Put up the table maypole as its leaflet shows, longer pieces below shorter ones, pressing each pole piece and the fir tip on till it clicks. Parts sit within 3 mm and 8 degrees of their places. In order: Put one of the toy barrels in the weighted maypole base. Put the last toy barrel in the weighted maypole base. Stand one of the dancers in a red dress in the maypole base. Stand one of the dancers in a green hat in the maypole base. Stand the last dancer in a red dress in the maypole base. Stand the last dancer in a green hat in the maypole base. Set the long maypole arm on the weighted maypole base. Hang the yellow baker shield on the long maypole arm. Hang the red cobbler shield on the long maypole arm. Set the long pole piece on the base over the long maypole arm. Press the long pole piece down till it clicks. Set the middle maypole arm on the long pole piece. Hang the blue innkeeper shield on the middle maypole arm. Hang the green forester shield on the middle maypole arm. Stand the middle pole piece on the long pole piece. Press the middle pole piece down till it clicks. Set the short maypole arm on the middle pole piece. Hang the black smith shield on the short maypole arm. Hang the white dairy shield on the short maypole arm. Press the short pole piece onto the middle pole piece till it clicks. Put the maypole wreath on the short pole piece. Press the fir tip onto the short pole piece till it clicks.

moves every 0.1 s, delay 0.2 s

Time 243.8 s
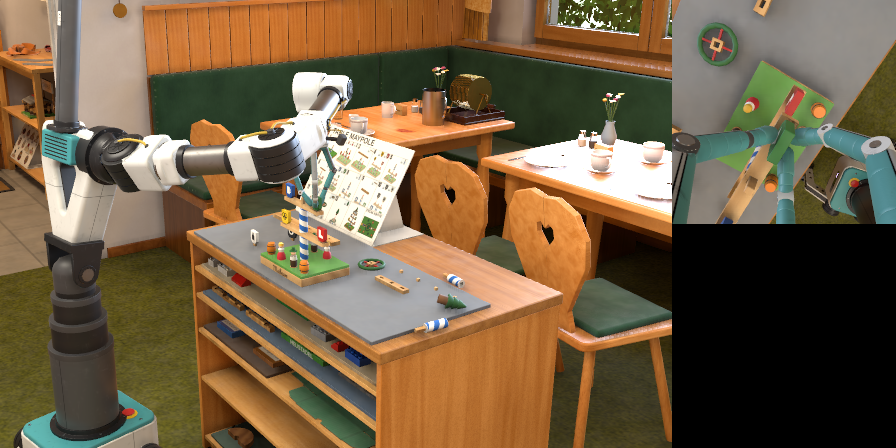C519 R485665777504600503418505444010t500487700i508507699m491507699e466611689

Rt500497499i503501500m497501500
Rt500496500i504502500m496502500
Rt500494500i506503500m494502500
Rt500496500i506502500
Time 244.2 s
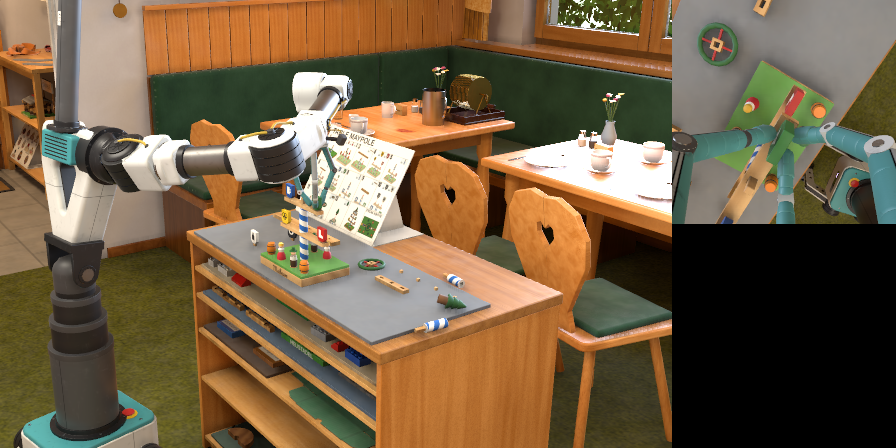C519 R485665777504600503418505444017t500484699i511508699m488509699e466611689

hold
Ri502500500m498500500
hold
R499498500
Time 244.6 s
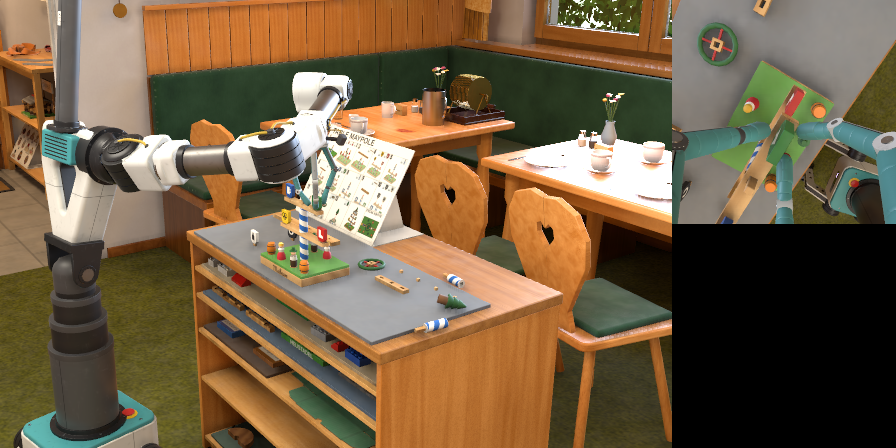C519 R485665777504600503418505444028t500479699i518510699m482510699e466611689

R499493500
R498485500
R498472500
R498460500e499486504
R498451499
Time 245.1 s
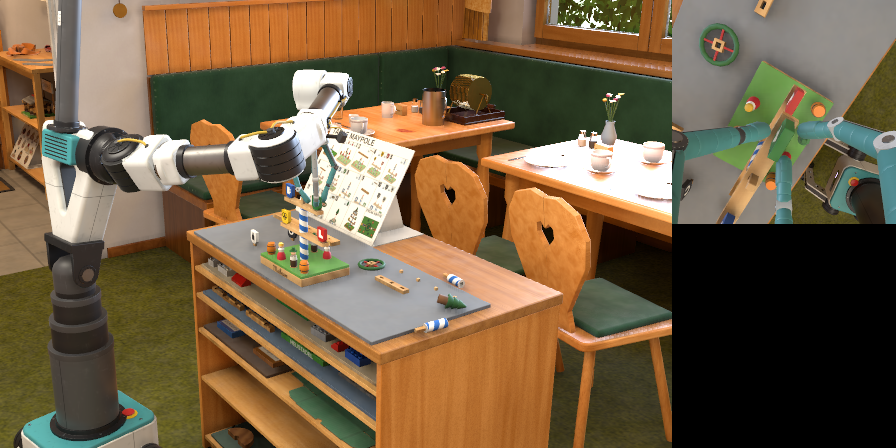C519 R485661777504600503418505444029t500479699i518510699m482510699e466610690

R497448499
R497454499
R497463499
R498475500
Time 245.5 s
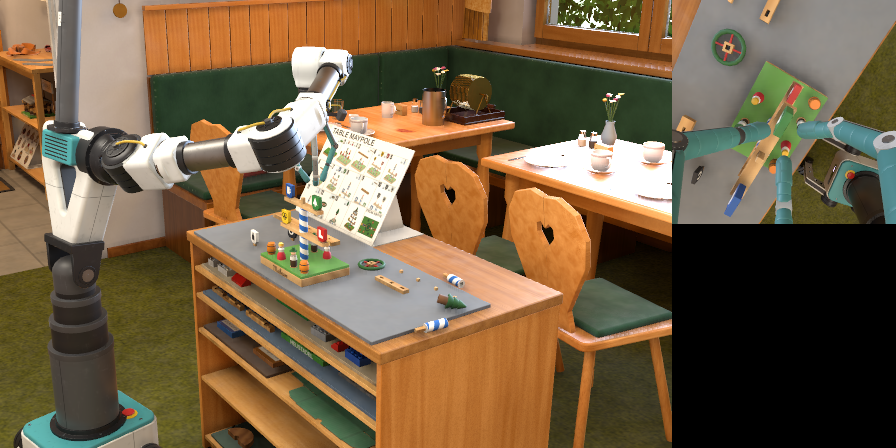C519 R484646777504600504418505443029t500479699i518510699m482510699e466604692

R498486500
hold
hold
hold
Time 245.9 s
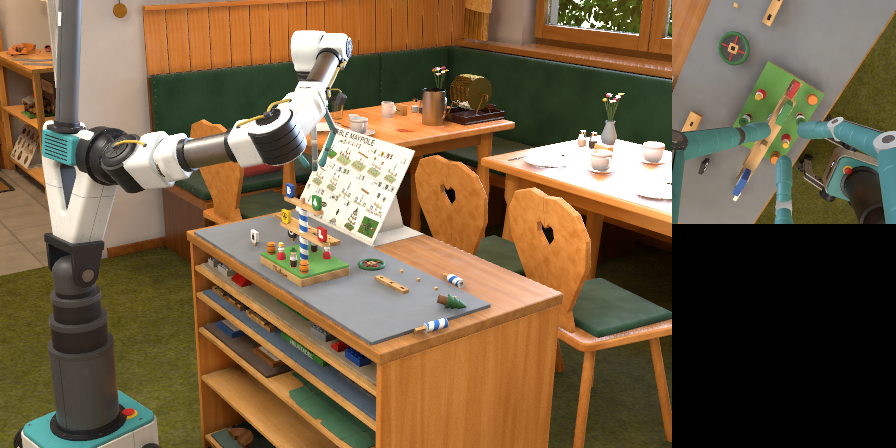C519 R484640777504600503418505444029t500479699i518510699m482510699e466602694

B500499500
B501492500
B501480500
B502466499
B503455499
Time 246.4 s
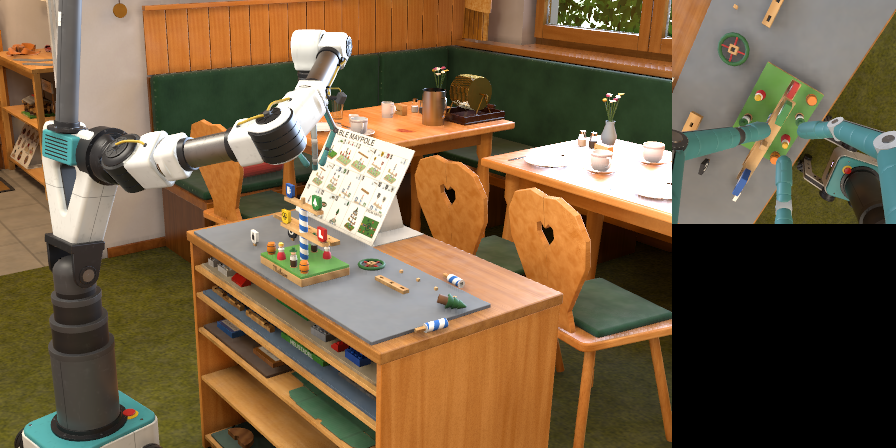C519 R486639776504600503418505443029t500479699i518510699m482510699e469602691

B504448499
B504444499
B504443499
B504445499
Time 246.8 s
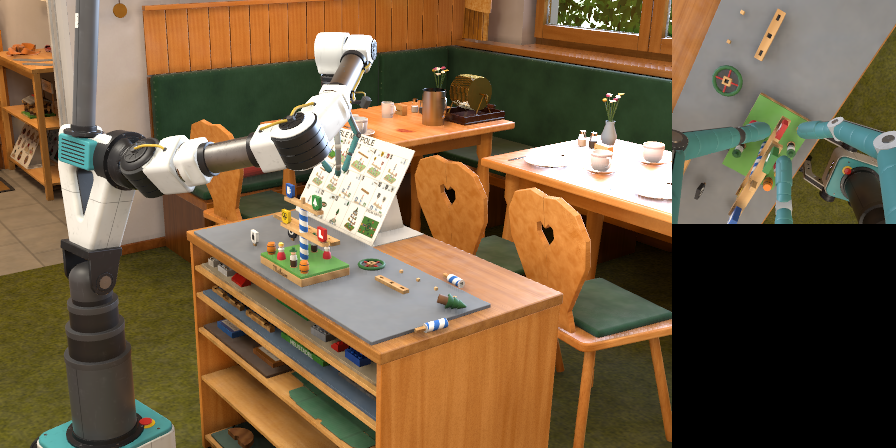C519 R504640760504600503417505444029t500479699i518510699m482510699e485602676

B503450499
B503457499
B502466499
B502478499
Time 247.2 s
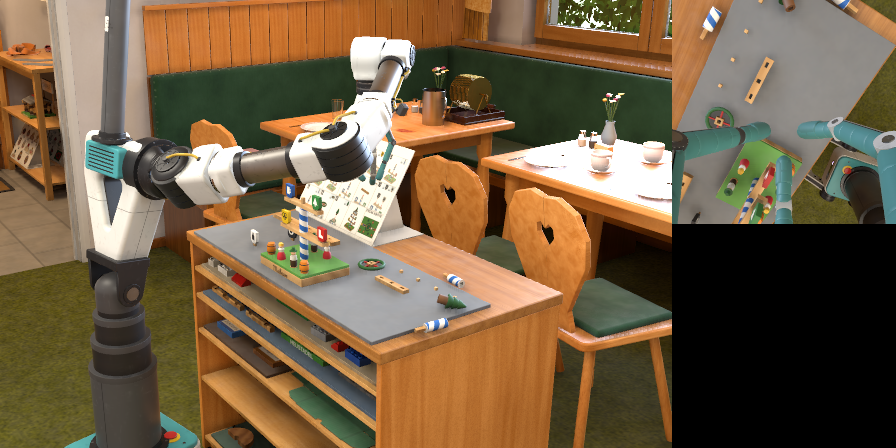C519 R522640744503600504417505444029t500479699i518510699m482510699e503602662

B501490499
hold
hold
hold
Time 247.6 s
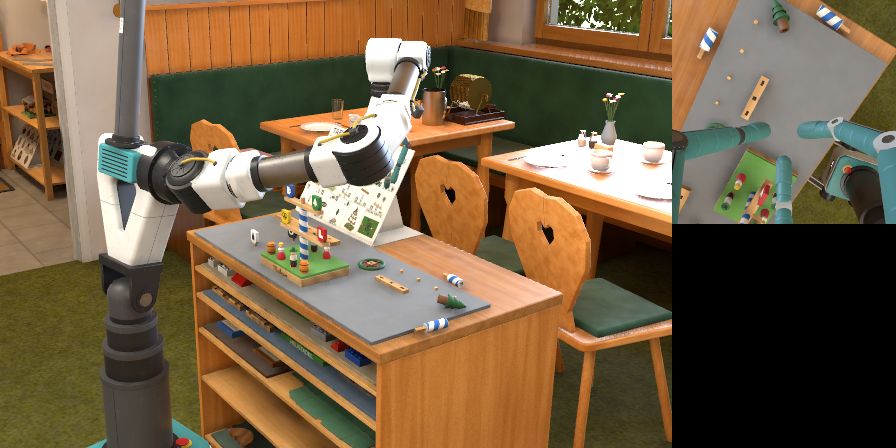C519 R526640740504600503417505444029t500479699i518510699m482510699e507601659

hold
hold
hold
hold
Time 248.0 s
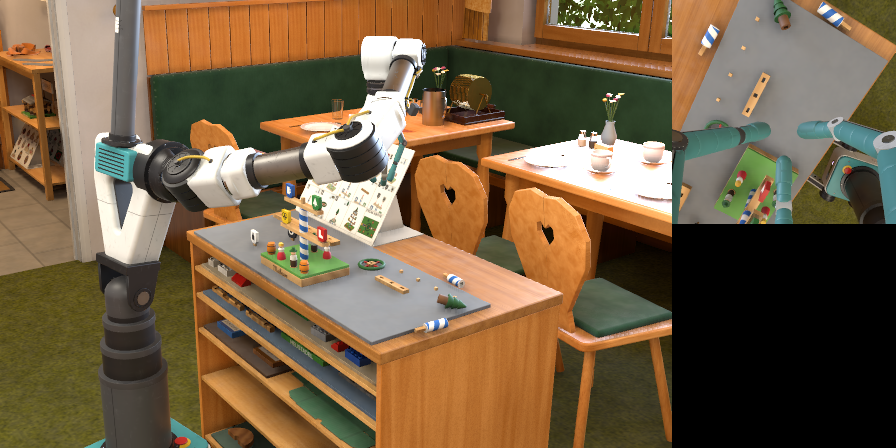C519 R525640741504600503417505444029t500479699i518510699m482510699e507602658

hold
hold
R501496493502501498500t500498500i502501500m498501500
R505496483504501496500t500496500i503502500m497502500
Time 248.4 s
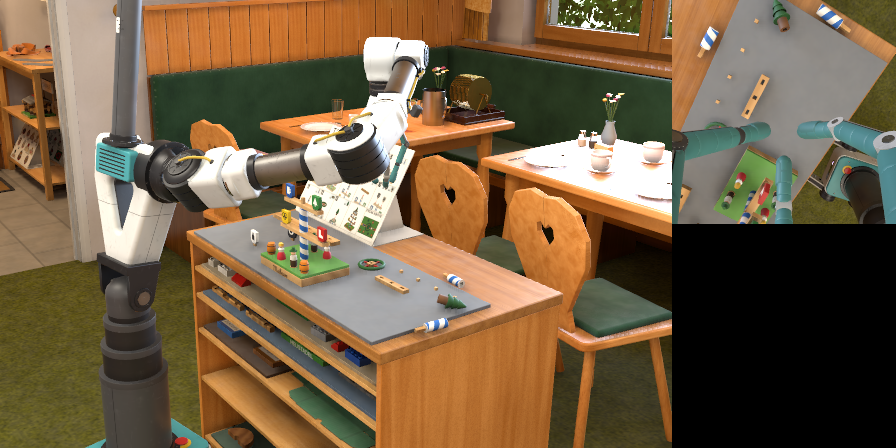C519 R526640740504600503417505444029t500479699i518510699m482510699e507602658

R512505467507502492500t500497500
R518518454510504489500
R523534445513505487500
R525545441515505486500
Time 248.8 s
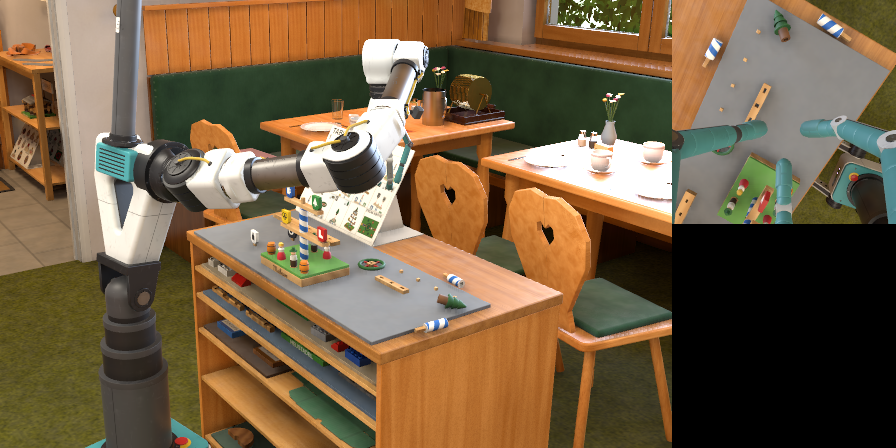C519 R530641733511599510417514447035t500476699i521512699m479512699e504608648

R524553442516505485500
R522559446516505485500e434580437
R520564451516505485500e426580446
R518568456516505485500e420579457
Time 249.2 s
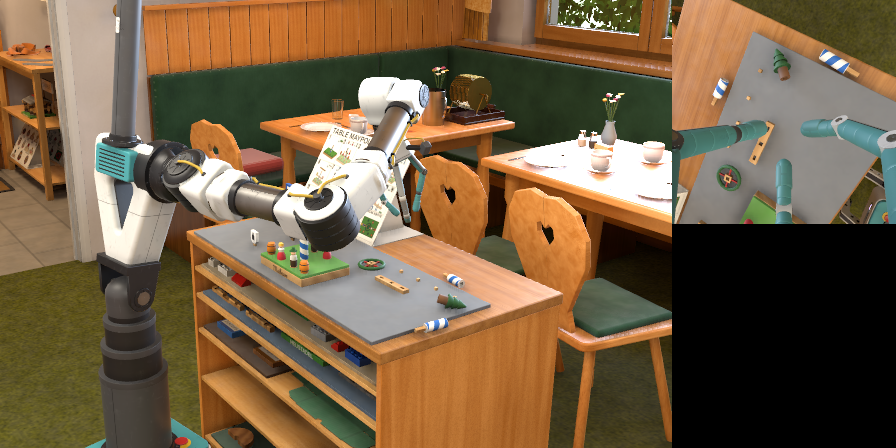C519 R540658715527593526418536456036t500476699i521512699m479512699e487632625

R516573462516505485500e415576467
R513576468517505486500e413572478
R510576476516504486500e417567490
R507572484515504487500e426552496
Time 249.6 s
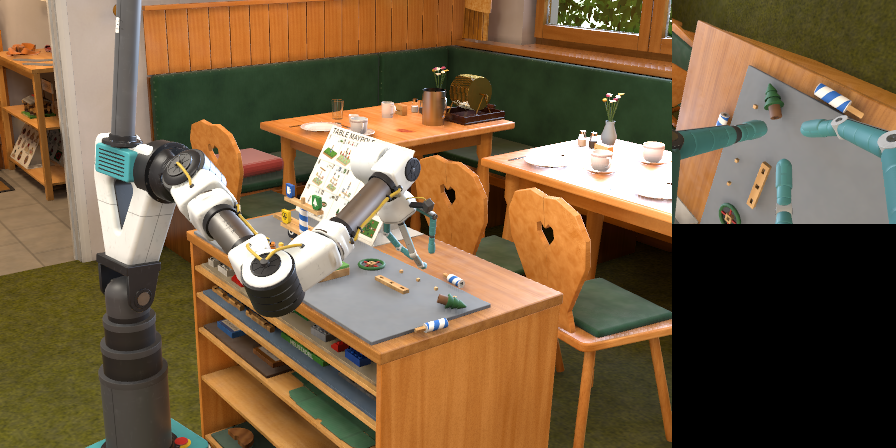C519 R547680703543581540423556469036t500476699i521512699m479512699e461656612

R504560491512503490500e444531497
R502546496509502493500e464511496
R501527499506501495500e480503497
Re491499498
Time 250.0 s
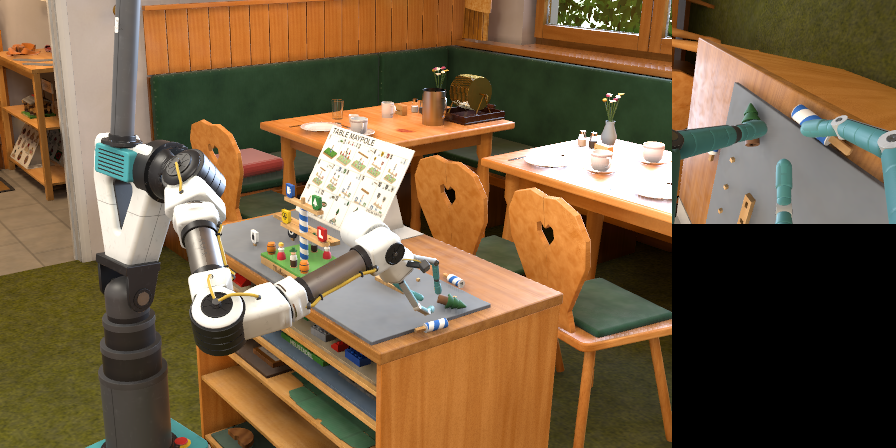C519 R550701699553568550430569481036t500476699i521512699m479512699e441669611

hold
hold
hold
hold
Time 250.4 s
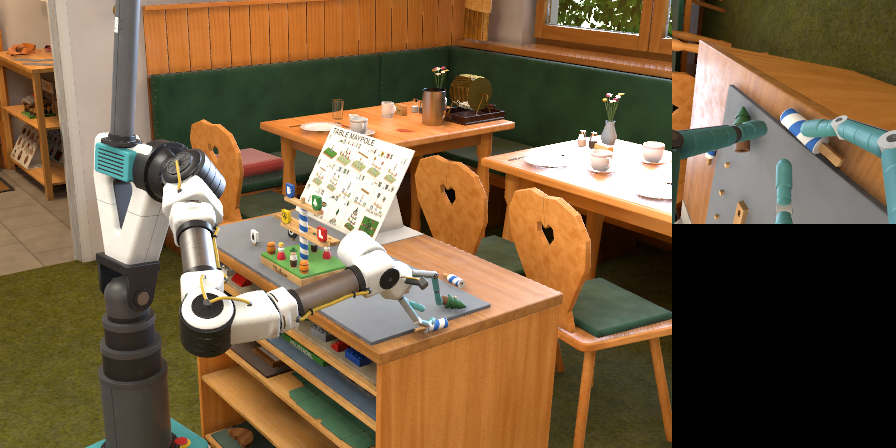C519 R551704699555566551432571483036t500476699i521512699m479512699e439669610

hold
R501507502e505495499
R503515504e508488496
R504520505e508489496
R503517504e507494499
R501512503e504500501
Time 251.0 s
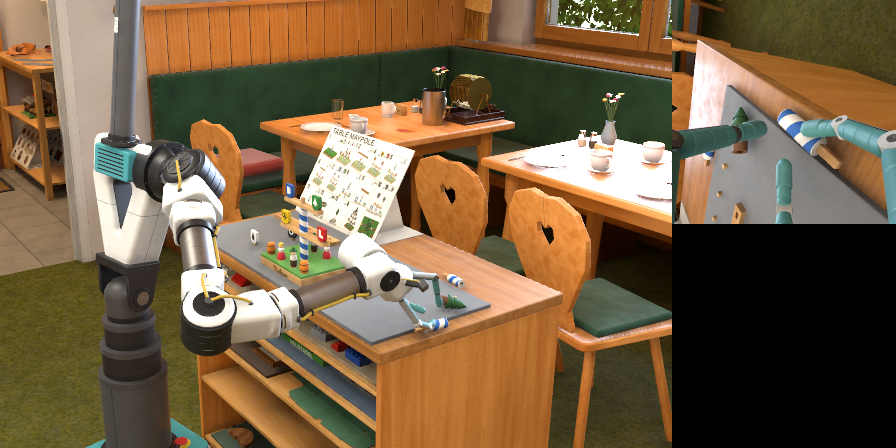C519 R552707700555566551431571483036t500476699i521512699m479512699e440666609

hold
R499501501
hold
hold
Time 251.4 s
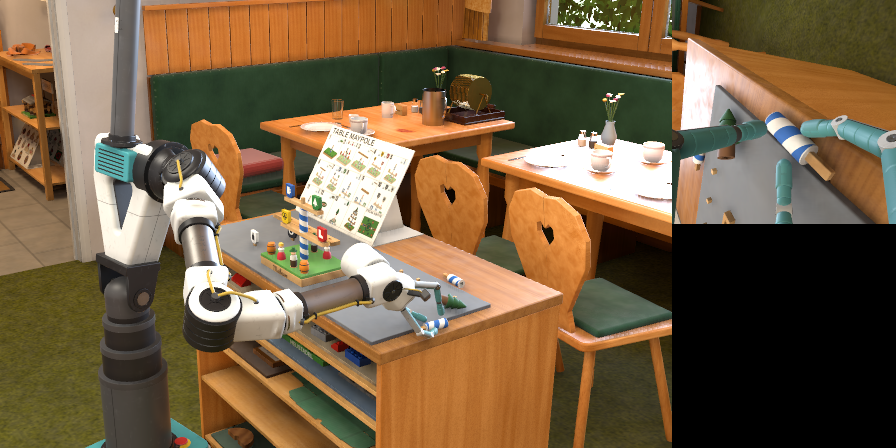C519 R552711701555566551431571483036t500476699i521512699m479512699e441666609

hold
hold
R500498500
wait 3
R499500500t500502500i498499500m502499500
R499501500t500503499i496498499m504498499
R499502500t500507499i492495498m509495498
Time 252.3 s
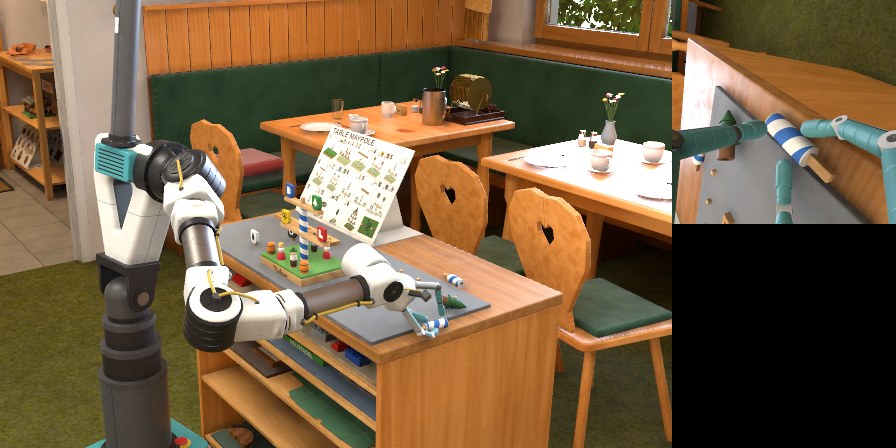C519 R553711701555566551431571483035t500476699i520512699m479512699e441666609

Rt500501500i500499500m501499500
R498501500t500504499i496497499m504497499
Rt500497501i504502502m496502502
Ri503502501m497502501
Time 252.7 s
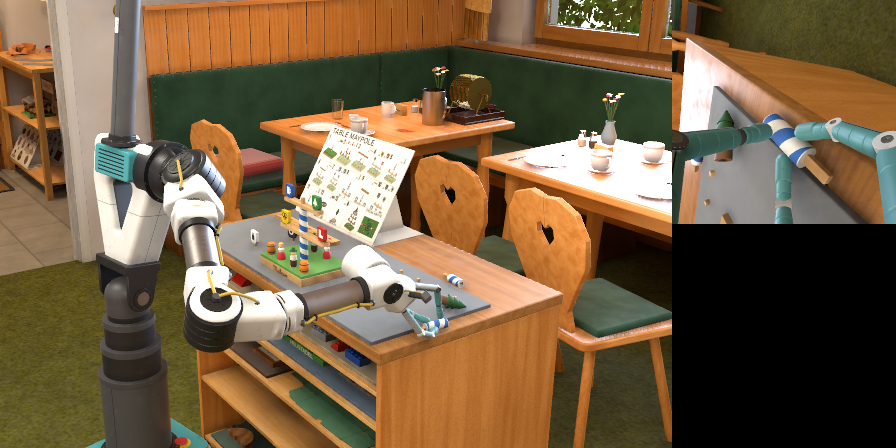C519 R553712701555566551432571483025t500481699i516509698m484509698e441666609

hold
hold
Rm499502500
hold
hold
